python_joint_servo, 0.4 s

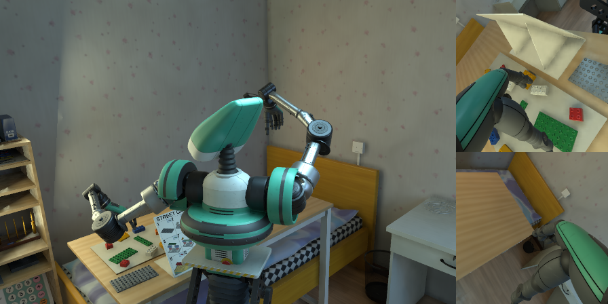R joints 124 17 -82 71 -96 94 -127, 528 -21 588, 0 0 -100, 100 0 0, 96, tips 15 -12 123, 21 106 124, 4 106 125, -13 107 122, -28 104 102. L joints -46 43 69 88 97 -104 -93, 137 597 180, 0 -1 -100, -58 81 -1, 96, tips 15 12 123, 23 -105 124, 6 -106 125, -10 -40 66, -22 -39 60. Torso joints 356. Base. Camera -1116 -452 971, 89 35 -27, 36 -93 -4
right.servo_j([2.158, 0.300, -1.439, 1.237, -1.684, 1.645, -2.215])
right.gripper.move(0.096)
right.move_thumb(0.015, -0.012, 0.123)
right.move_index(0.021, 0.106, 0.124)
right.move_middle(0.004, 0.106, 0.125)
right.move_ring(-0.013, 0.107, 0.122)
right.move_little(-0.028, 0.104, 0.102)
left.servo_j([-0.800, 0.746, 1.210, 1.530, 1.698, -1.807, -1.620])
left.gripper.move(0.096)
left.move_thumb(0.015, 0.012, 0.123)
left.move_index(0.023, -0.105, 0.124)
left.move_middle(0.006, -0.106, 0.125)
left.move_ring(-0.010, -0.040, 0.066)
left.move_little(-0.022, -0.039, 0.060)
torso.move(0.356)
base.move(0.000, 0.000, 0.000)

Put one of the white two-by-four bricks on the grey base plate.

left.servo_j([-0.729, 0.819, 1.012, 1.514, 1.688, -1.778, -1.735])
left.gripper.move(0.065)
left.move_thumb(0.015, -0.008, 0.124)
left.move_index(0.024, -0.083, 0.125)
left.move_middle(0.006, -0.086, 0.125)
left.move_little(-0.021, -0.039, 0.061)
